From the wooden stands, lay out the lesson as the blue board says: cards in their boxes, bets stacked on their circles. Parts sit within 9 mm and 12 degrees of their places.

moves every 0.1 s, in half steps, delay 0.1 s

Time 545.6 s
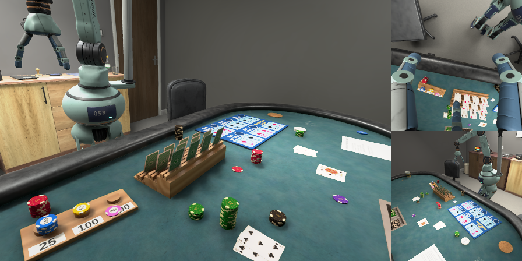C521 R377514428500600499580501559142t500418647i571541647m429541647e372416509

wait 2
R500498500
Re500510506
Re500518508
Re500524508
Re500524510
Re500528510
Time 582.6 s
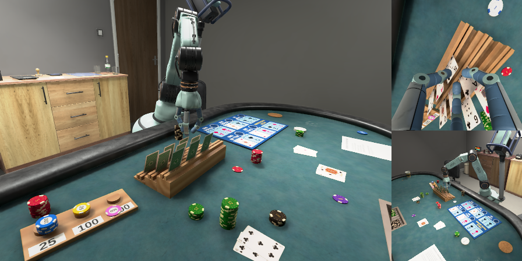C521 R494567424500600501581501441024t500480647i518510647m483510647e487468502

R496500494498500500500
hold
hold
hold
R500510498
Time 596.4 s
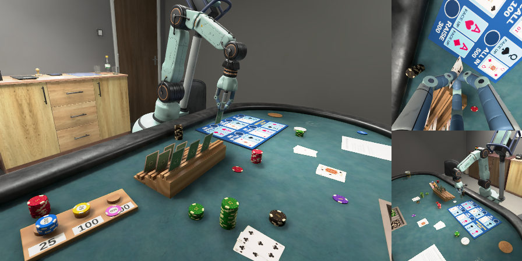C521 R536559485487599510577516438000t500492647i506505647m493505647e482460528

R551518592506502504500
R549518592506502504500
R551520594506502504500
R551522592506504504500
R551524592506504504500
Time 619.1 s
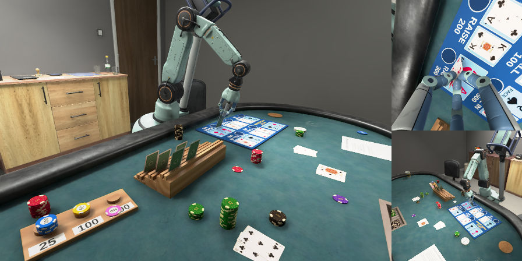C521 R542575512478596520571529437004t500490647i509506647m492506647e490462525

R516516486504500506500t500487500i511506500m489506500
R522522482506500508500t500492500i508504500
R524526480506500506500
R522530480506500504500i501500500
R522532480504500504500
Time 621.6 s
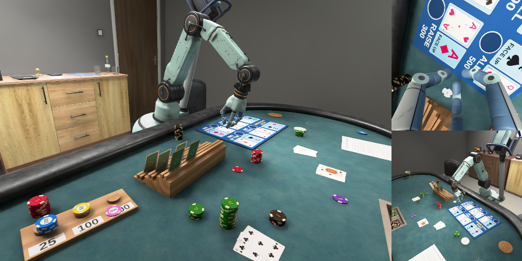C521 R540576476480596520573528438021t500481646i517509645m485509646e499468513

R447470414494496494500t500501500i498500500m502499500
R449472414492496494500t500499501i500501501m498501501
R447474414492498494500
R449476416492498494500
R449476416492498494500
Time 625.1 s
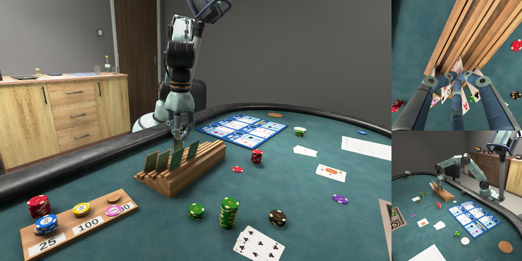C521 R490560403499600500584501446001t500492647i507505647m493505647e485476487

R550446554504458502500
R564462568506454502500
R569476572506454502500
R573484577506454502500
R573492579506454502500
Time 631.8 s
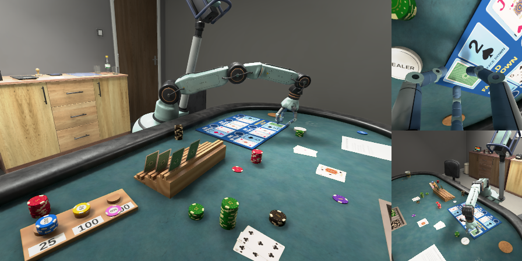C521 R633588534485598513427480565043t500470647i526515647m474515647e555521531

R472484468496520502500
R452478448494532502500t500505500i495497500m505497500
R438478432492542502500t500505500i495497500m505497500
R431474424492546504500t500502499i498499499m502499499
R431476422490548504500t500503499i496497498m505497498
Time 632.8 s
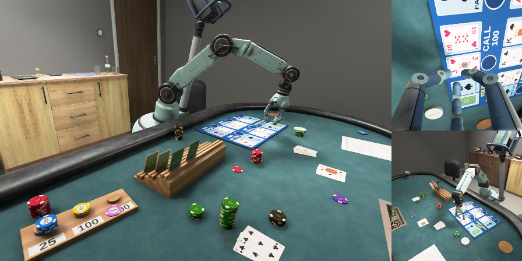C521 R602578500489599510489489599022t500480646i516509645m484509645e528485515

R431480424492546504500t500501500i498499500m502499500
R431480424492546502500t500501500i500500501m500500501
R433480424492546502500i499500500m501500500
R433480424494546504500t500499501i502502501m498501501
R433482424494546504500
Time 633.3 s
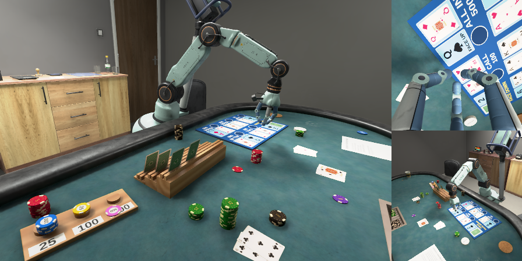C521 R583572479492599508533495594020t500481646i515509646m484509646e515477510

R431482422494546502500i502501501
R433480424492546502500
R431482424492548502500
R431482424494548502500
R433482424496546502500
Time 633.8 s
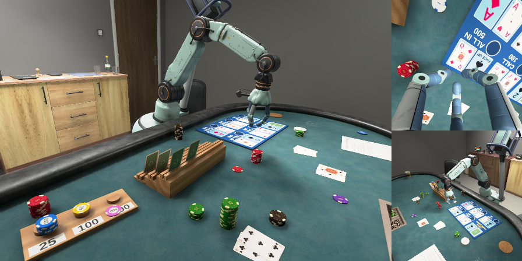C521 R564567458494600506571500570023t500480647i517510647m483510646e506473507

R431482422494546502500
R431484422494546502500
R431482422494548500500
R433484422494548500500
R431484422496548500500
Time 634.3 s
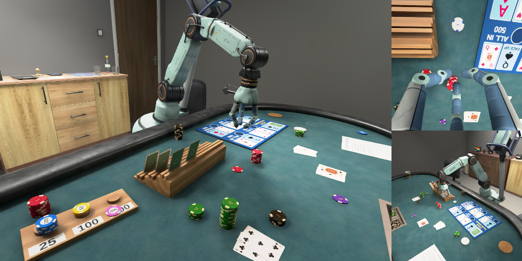C521 R544562436496600504595503532023t500480647i517510647m483510646e500473502

R433484424496546500500
R433484424496546500500
R431486422496546500500
R431486422496546500500
R433486424496546500500
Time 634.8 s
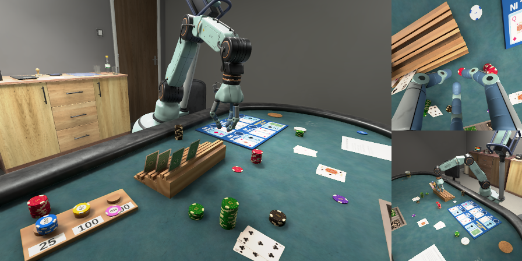C521 R525558415498600503599502488023t500480647i517510647m483510646e496477492

R431488424496548500500
R433490422496546500500
R435492426496544500500
R450498444498534500500
R464500460498524500500
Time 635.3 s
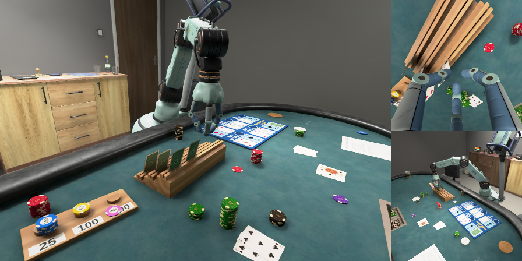C521 R507555394500600500585500447023t500480647i517510647m483510646e490485478

R482502480498512500500
hold
hold
hold
hold
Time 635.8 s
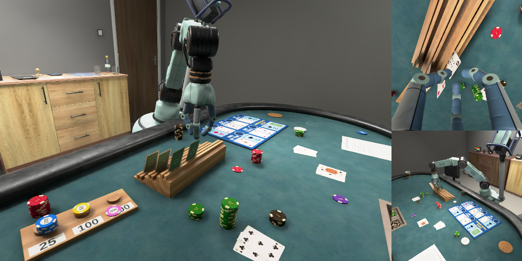C521 R503555391500600500581500441023t500480647i517510647m483510646e489486477

R500510502
R500522502t500505500i496497500m504498500
R500530502
R498532502t500505500i496497500m504498500
R496524502t500505500i495498500m504498500
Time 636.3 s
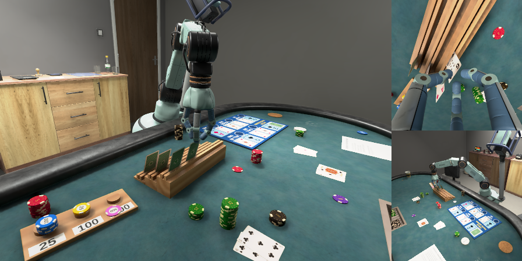C521 R503560391500600500581500441016t500484647i514508647m486508646e489486477

R494512504t500505500i495498500m504498500
R492504506t500505500i495498500m504498500
R488500510t500505500i495497500m504497500
R488498510t500505500i495497500m504497500
R488494508t500501500i495497500m504497500
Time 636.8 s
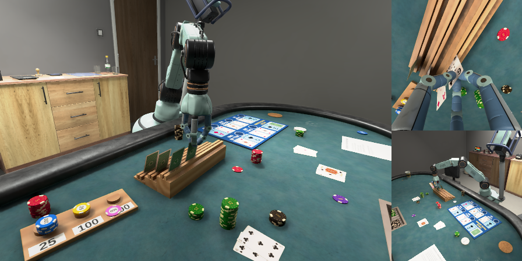C521 R501563393500600500581500441004t500491647i508505647m491505647e489484478

R492480504t500500499i500499499m505497499
R500464506t500504498i496497497m503498498
R516456532502502500500t500506498i495497497m504498497
R532462562504502502500
R543474582
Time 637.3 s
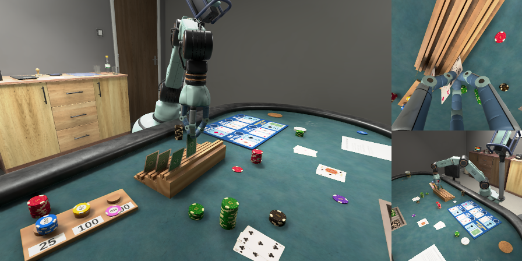C521 R501556396500600500580500441001t500491647i506504647m493504647e489481482

R547486590504500504500
R547494594504502504500
R549498594504502504500
R549500596504502504500
R547502594504502504500
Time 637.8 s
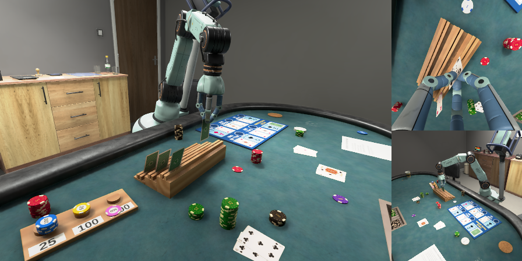C521 R515552423496600503580505440000t500492647i506505647m493505647e492469504

R549504594504502502500
R547504592506500502500
R549506592506500504500
R549508594
R547508592504502502500
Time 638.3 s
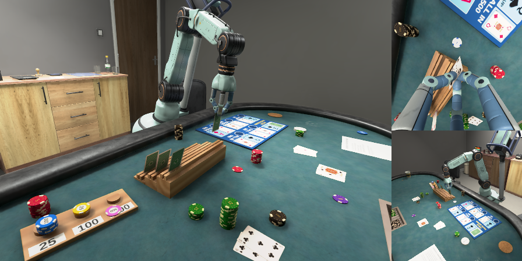C521 R529554449493600506579509439000t500492647i506505647m493505647e490464518

R547506592504502502500
R547508592506502504500
R549510594
R549510590504502502500
R549510592504502502500
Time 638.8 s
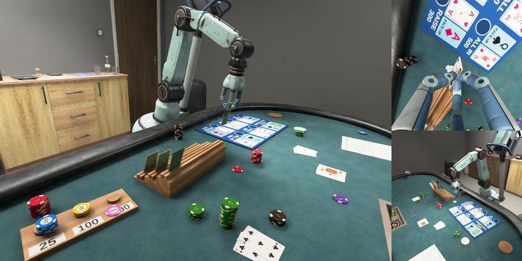C521 R542556475490599508577513438000t500492647i506505647m493505647e488462524

R549510592506502504500
R547512592
R549512592504500502500
R549512594504502502500
R549512592506502504500
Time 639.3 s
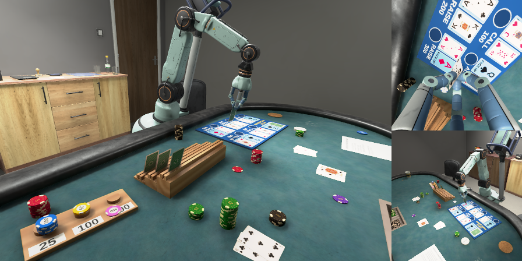C521 R554559498487599510576517438000t500492647i506505647m493505647e490462525

R549514590
R551516592504502502500
R549514592504502502500
R549516592506502504500
R549516592
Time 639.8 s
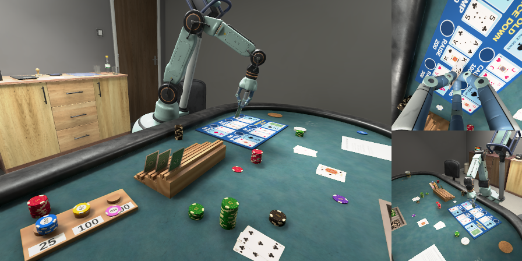C521 R569563526484598514575521437000t500492647i506505647m493505647e502466526

R549516590504502502500
R549518590504502502500
R551520592504502504500
R549520590504502504500
R549524592506502502500
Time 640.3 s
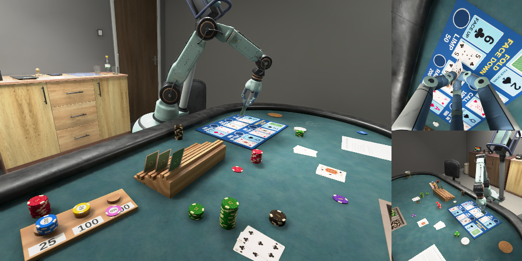C521 R583568552480597516573526436000t500492647i506505647m493505647e517473532

R545524586504500502500
R538522566504500502500
R526518544
R512510520
R504502506
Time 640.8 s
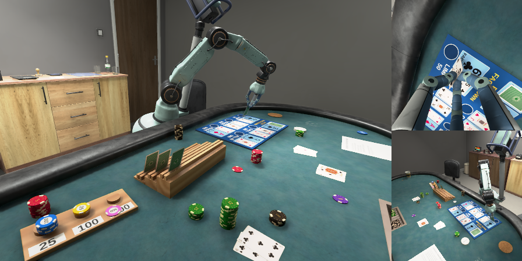C521 R592573570478596519572529437000t500492647i506505647m493505647e528480539

hold
hold
hold
R502502500500502500500
R506504502t500503498i497497498m503498498
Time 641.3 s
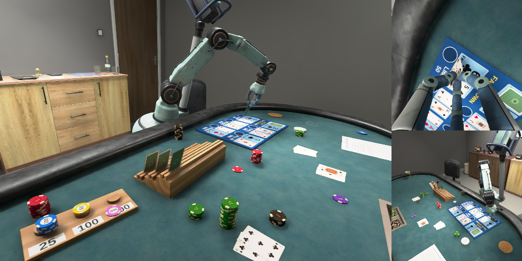C521 R593573570479596520572529436000t500492647i506505647m493505647e527480539

R506506502t500501499i499499499m501499499
R502506500t500499500i501501500m499501500
R500504500t500497500i503502500m497502500
R500504498500500502500t500495500i505503500m495503500
R508510494502500504500t500484499i513507499m487507500
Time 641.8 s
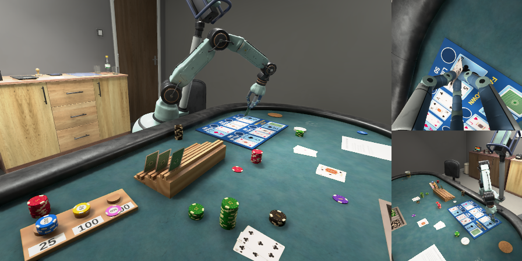C521 R593575570478596520571529436006t500489647i508506647m490507647e529481539

R516516488506500506500t500487499i512506499m490505500
R520522482506500506500t500492500i509504500
R522524480506500506500
R522528480504500506500
R522532480504500504500
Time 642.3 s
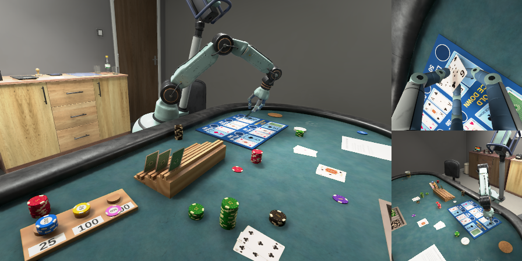C521 R598581566473593524569536438030t500477647i520512647m480512647e536488537

R520536482
R518536484
R514528490
R508520492
R510512490
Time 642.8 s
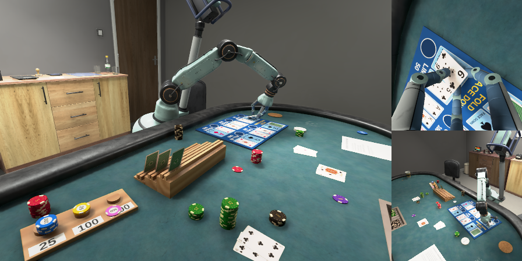C521 R602588562472593525569538438030t500477647i520512647m480512647e541494536

R514504488
R516498486
R516496484
R510498490
hold
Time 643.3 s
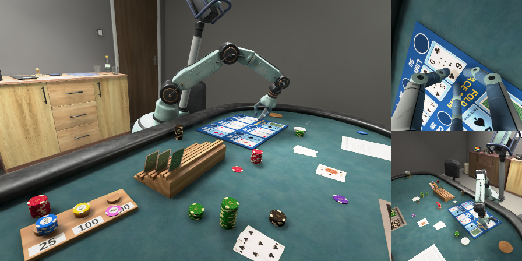C521 R606589559472593525569538438030t500477647i520512647m480512647e543497535

R500500500
hold
R498498498t500502500i499499500
R486494484t500504498i496497498m504498498
R472488466498500498500t500503500i498498500m502498500
R454482442498498496500t500503499i497498499m503498499
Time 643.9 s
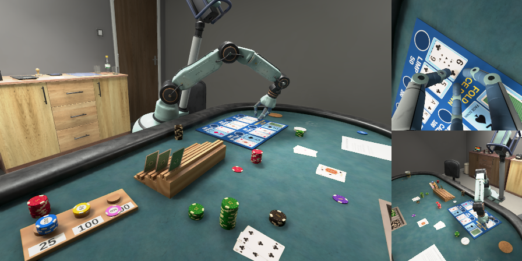C521 R603587555473593524569537438024t500480646i517510646m482510646e541494533

R439482426496498496500i498499499
R433484418496498496500t500499500i500500501m500500501
R431484414496498496500i501501501
R431484414496498496500t500499501
R433484418496500496500
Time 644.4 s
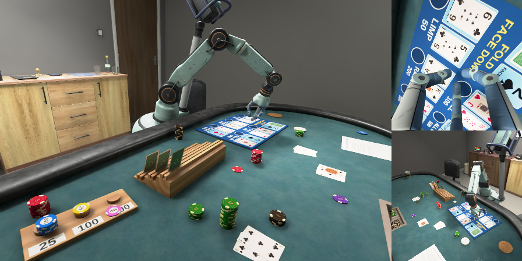C521 R585583532477595521572532438024t500480647i517510647m483510647e524479524

R433486418496500496500
R431486414496498498500
R431486414496498498500
R433488416496498496500
R431488416494498496500
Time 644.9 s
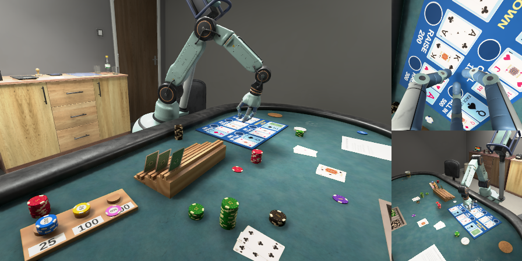C521 R566579509481596519574527438024t500480647i517510647m483510647e509470519

R433486416494498498500
R435486416496498498500
R433488414496498496500
R433488416496498496500
R431488416494498498500
